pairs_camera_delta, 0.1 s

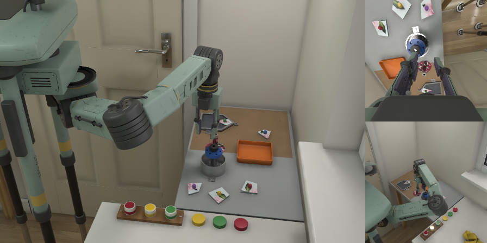R 76 26 1329, 1 84 54, -95 -16 27, 38. Base. Camera 883, 0 -84 -54

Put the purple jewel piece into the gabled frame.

position x=-21 y=+29 z=-56 rotation rx=+0.1 ry=+2.3 rz=+2.0 | base forward=+0 left=+0 turn_left=+0.0
